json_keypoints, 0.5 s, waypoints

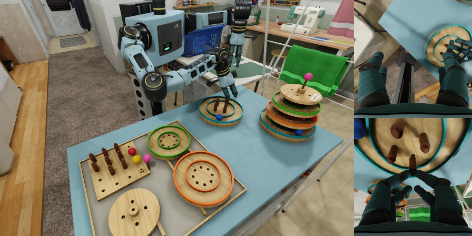R 495 -5 100, 31 27 -91, -66 75 0, 6, tips 19 -11 131, 19 11 131, -19 10 131, -19 -10 131. L 425 137 223, 0 0 -100, 41 -91 0, 112, tips 19 66 131, 19 -66 131, -19 -66 131, -19 66 131. Base. Camera 728 -740 555, -48 61 -63, 80 60 -3
{"right": {"points": [457.8, -36.8, 209.6, 503.4, -14.7, 100.0, 486.1, 5.2, 100.0], "thumb": [18.5, -11.2, 130.9], "index": [18.6, 11.4, 131.3], "middle": [-18.6, 9.9, 130.5], "ring": [-18.6, -9.7, 130.5]}, "left": {"points": [425.5, 136.8, 343.3, 452.3, 76.7, 223.2, 398.6, 197.0, 223.3], "thumb": [18.6, 66.1, 131.0], "index": [18.6, -66.1, 131.0], "middle": [-18.6, -66.1, 131.0], "ring": [-18.6, 66.1, 131.0]}, "base": [0.0, 0.0, 0.000]}

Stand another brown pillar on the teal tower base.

{"right": {"points": [459.8, -34.0, 186.8, 503.5, -9.4, 77.3, 490.4, 5.7, 77.3], "thumb": [18.5, -9.3, 130.0], "index": [18.6, 8.6, 130.3], "middle": [-18.6, 8.6, 130.0], "ring": [-18.6, -8.4, 130.0]}, "left": {"points": [425.1, 136.8, 343.4, 451.9, 76.8, 223.3, 398.3, 197.1, 223.5]}}
